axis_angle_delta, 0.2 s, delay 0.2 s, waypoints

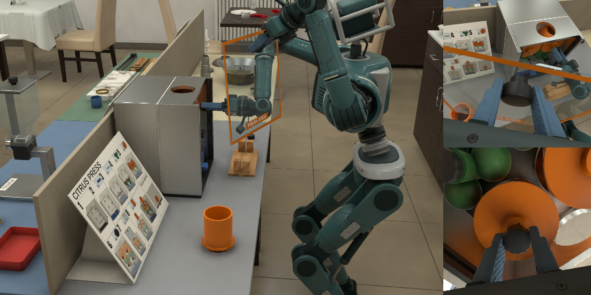R 548 55 1018, 100 1 0, -1 87 49, 31. L 343 388 1325, 66 -36 -67, -48 -88 -1, 35. Base. Camera 253 1855 1685, 12 -90 -41, -99 -13 -1

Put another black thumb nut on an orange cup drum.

right position: 0.9 -0.1 0.0; rotation: 0.56 0.37 0.74 0.1; gripper: 0.0
left position: 0.0 -0.1 0.1; rotation: -0.38 -0.92 -0.01 0.2; gripper: 0.0
base: 0.0 0.0 0.0
